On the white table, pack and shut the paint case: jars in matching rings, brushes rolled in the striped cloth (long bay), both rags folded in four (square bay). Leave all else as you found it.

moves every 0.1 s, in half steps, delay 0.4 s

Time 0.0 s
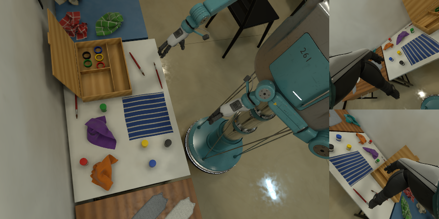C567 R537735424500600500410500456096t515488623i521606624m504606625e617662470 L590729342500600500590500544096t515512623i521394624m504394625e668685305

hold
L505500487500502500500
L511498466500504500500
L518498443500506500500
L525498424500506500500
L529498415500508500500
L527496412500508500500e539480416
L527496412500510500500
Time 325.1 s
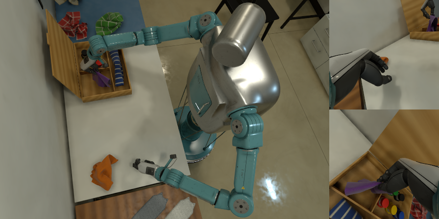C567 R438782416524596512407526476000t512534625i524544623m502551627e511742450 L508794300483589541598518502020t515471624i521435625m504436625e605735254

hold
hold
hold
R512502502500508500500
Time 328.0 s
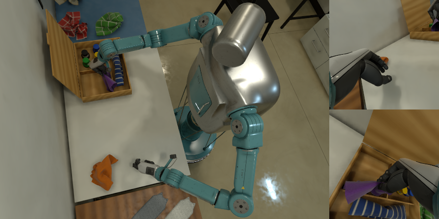C567 R446791418525597499403525506000t512534625i524544623m502551627e519751454 L508794300483589541598518502020t515471624i521435625m504436625e605735254

R475524493500486506500
R477524493500486506500
R477524493498486506500
R477524493497486507500
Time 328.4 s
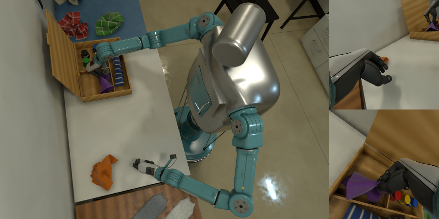C567 R440796416522598501403522496000t512534625i524544623m502551627e517750451 L508794300483589541598518502020t515471624i521435625m504436625e605735254

R479524494499488508500
R482520495500490506500
R489514496500492506500
R494508498
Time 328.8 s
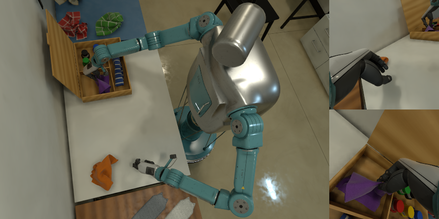C567 R435801415518598502403518486000t512534625i524544624m502551627e516749448 L508794300483589541598518502020t515471624i521435625m504436625e605735254

hold
hold
hold
R498502499
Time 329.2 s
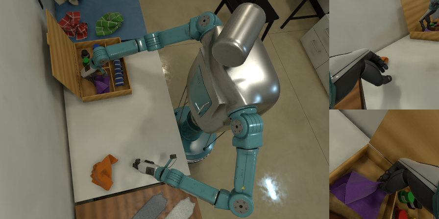C567 R432804414514599503403514480000t512534625i524544624m502551627e515749447 L508794300483589542598518502020t515471624i521435625m504436625e605735254

R496506500499502502500
R492508499499502504500
R494510500499504504500
R494508498499504504500
R494510498
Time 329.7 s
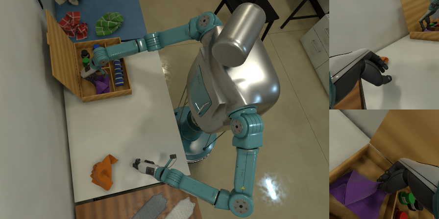C567 R432805414513599503403513481000t512534625i524544624m502551627e515749446 L508794300483589542598518502020t515471624i521435625m504436625e605735254

R492510499499502504500
R492508499500504504500
R494510500500504504500
R494508498499502504500
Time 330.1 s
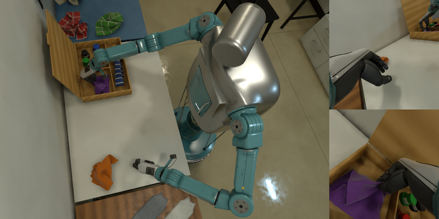C567 R430807414511599502402511483000t512534625i524544624m502551627e515749445 L508794300483589541598518502020t515471624i521435625m504436625e605735254

R496508499499502504500
hold
hold
hold
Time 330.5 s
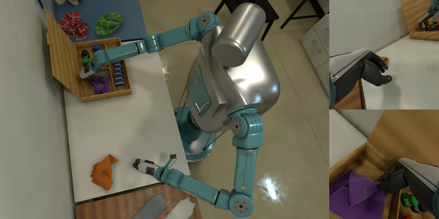C567 R429809414508600501402508485000t512534625i525544624m502551627e515749444 L508794300483589542598518502020t515471624i521435625m504436625e605735254

hold
Rt505523492i495494497m502492495
Rt504513496i497502500m502499497
Rt504501499i498513502m502508499
Rt505497499i500515502m502511499
Rt505495500i499517501m501510499
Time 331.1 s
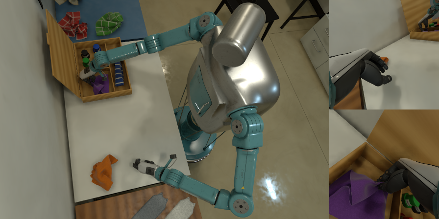C567 R429809413507600501401507485000t512534625i524545624m502551627e516749444 L508794300483589542598518502020t515471624i521435625m504436625e605735254

Rt502495500i499511499m500506500
Rt500498500i500504499
hold
Ri500499500
